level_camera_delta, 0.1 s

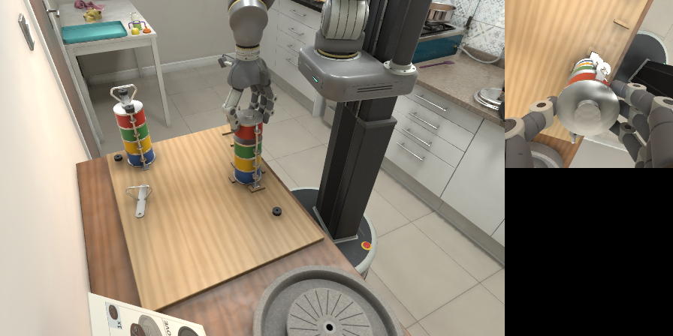R -5 469 780, 2 100 0, 70 -1 71, 77, tips 0 -52 175, 30 37 178, 0 48 178, -30 37 178. Base. Camera 701, 1 64 77, 100 -1 0

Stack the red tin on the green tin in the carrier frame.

R501512501500500500485t500526496i500486497m500486499r500485497 B500500500
